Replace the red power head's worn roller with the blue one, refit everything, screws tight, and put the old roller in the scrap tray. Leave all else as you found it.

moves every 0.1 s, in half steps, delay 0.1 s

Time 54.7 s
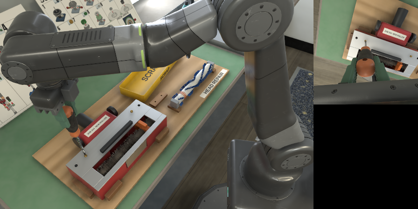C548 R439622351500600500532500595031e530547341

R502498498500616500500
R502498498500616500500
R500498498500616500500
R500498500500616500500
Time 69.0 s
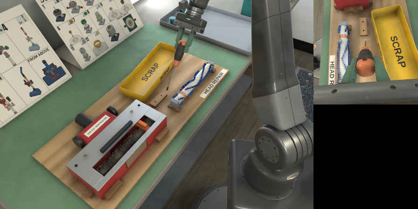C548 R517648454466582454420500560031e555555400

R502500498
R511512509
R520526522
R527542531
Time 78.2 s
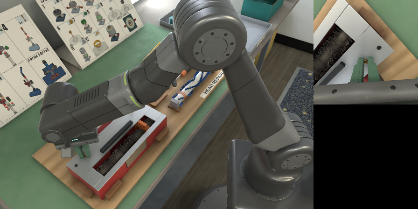C548 R439665351500600500405500470008e516556340

R502500502500388500500
R502500502500388500500
R502498502500388500500
R502498502500388500500
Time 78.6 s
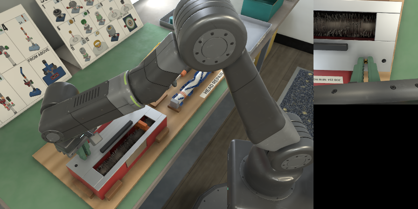C548 R439665351500600500459500409008e516556340

R502498500500388502500
R502498500500388502500
R502498502502388500500
R502498500502388500500
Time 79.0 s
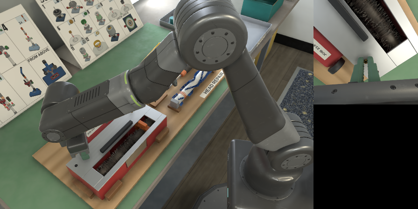C548 R439665351500600500541500409008e516556340

R502498500500388500500
R502498500500388500500
R502498500500388500500
R502498500500388500500
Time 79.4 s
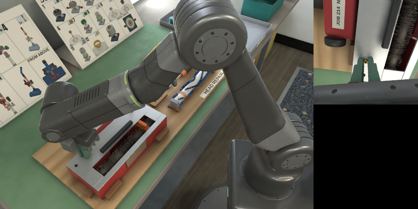C548 R439665351500600500595500470008e516556340

R502498500500390500500
R502500500500390500500
R502500500500388502500
R502498500500388502500
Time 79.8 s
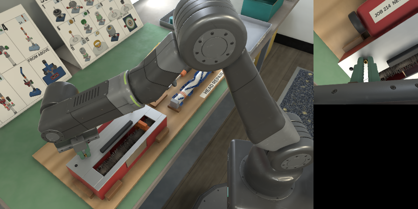C548 R439665351501600500586500550008e516556340

R504498502500388500500
R502498500500396500500
R502496500500436500500
R502492500500476500500
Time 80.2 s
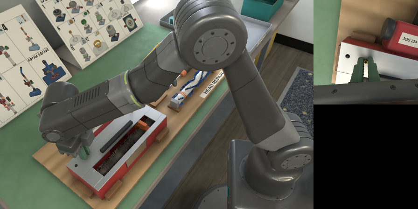C548 R439665351500600500522500598008e516556340

hold
hold
hold
R507480507500512500500
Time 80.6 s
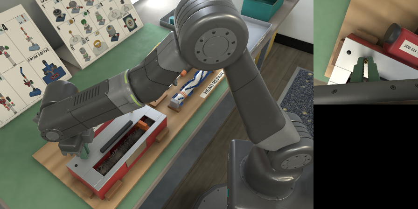C548 R439664351500600500511500599008e516555340

R514464516500526500500
R528466535500556500500
R539480551500584500500
R544488555500598500500
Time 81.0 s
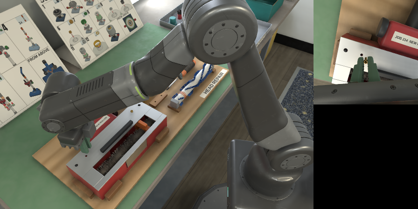C548 R442659354500600500533500594008e520553342

R546494557500600498500
R546496557500602498500
R544498557502602500500
R546498557502602500500
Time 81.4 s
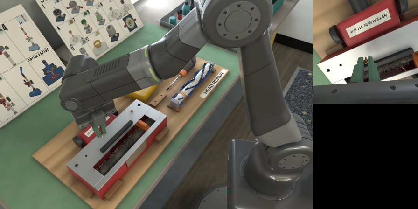C548 R451658367500600499589500546008e527549347

R546500555500600500500
R546500555500600500500
R546498557500602500500
R546498557500602500500
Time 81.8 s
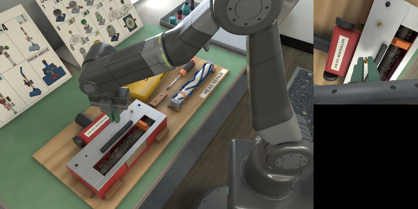C548 R461658379500600500596500472008e532547351

R546498557500602500500
R546498555500602498500
R544498555500600500500
R544500555500600500500
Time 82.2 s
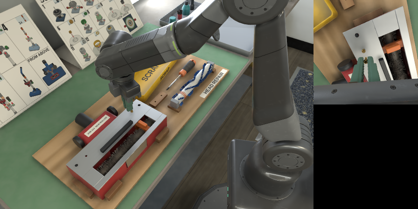C548 R470657392500600500549500413008e537545356

R546500555500602500500
R546500555500602498500
R544506553500600498500
R539520549500600500500
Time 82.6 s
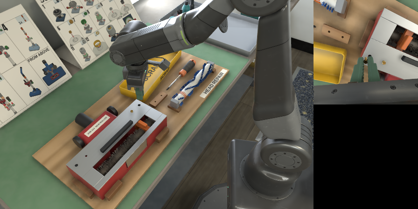C548 R480658404500600500475500403008e540544360

R534532542502602500500
R530544536502600500500
R527550531500594500500
R519540524500574500500
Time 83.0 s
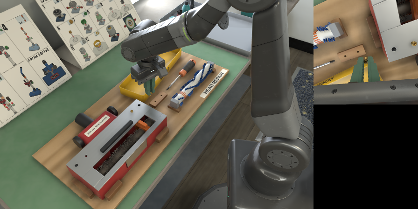C548 R487665414500600500415500447008e539546366

R512526515500550500500
R508512505500526500500
R504504500
hold
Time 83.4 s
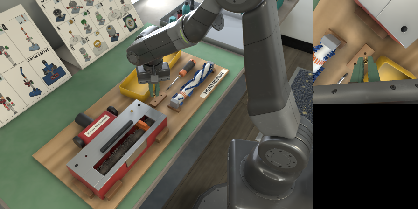C548 R490671418500600500401500485008e536548370

hold
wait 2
R500498496
hold
R500498496
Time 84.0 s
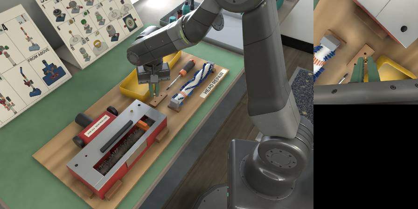C548 R490671418500600500401500486008e536548370

hold
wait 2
R504508496
R506516497
R504518496
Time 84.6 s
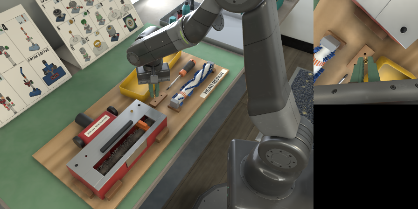C548 R491672418500600500401500485008e536548370

R502514498
R500508498
R500504498
hold
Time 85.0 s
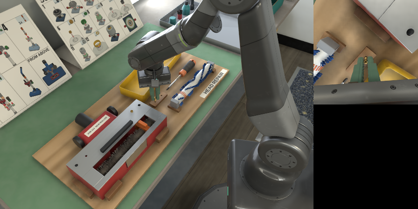C548 R491675417500600500401500485008e534549371

R502500498
R504500498
hold
hold
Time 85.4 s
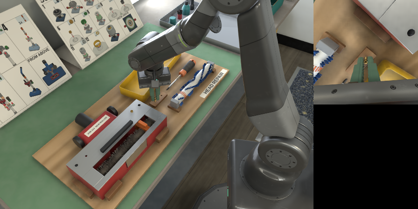C548 R491676417500600500401500485008e534549371

R500500500
R500502500
R500504498
hold
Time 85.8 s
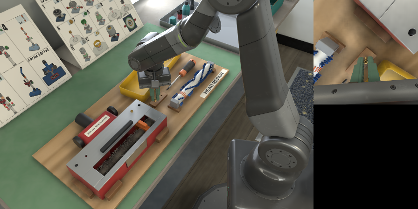C548 R491676417500600500401500485008e534549372

hold
hold
R502504498
R502508498502500500511
R502506498
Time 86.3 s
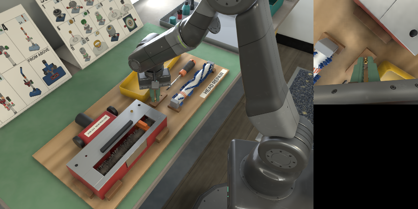C548 R491677417500600500401500485008e533550372

hold
hold
hold
hold
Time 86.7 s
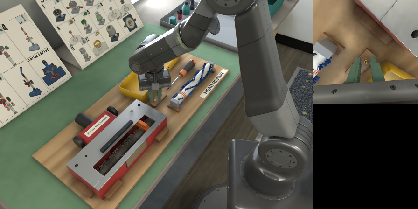C548 R491678417500600500401500486019e533550372

hold
R498474498500508500500
R497448494500520500500
R488434481500552502500
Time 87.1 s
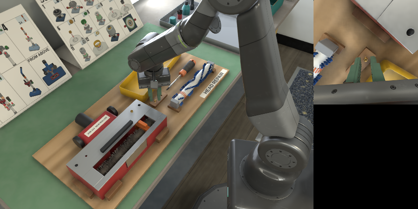C548 R491674417500600500401500490019e534549371

R479432470500586502500
R472438463500602500500
R468448458498604500500
R461466451498606500500
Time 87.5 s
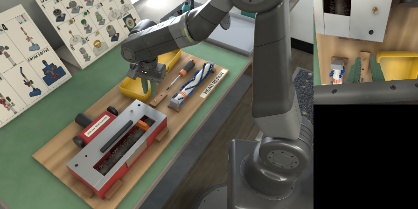C548 R486661410500600500414500551019e540545364

R456484443500606500500
R453498438500604500500
R454506441500600500500
R465508454500580502500
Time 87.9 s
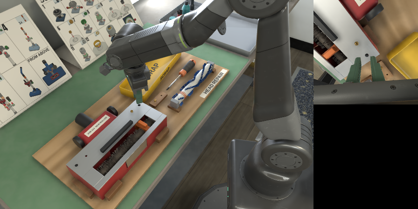C548 R476658398501600500475500597019e539544359

R477508469500554502500
R490504485500528500500
hold
hold
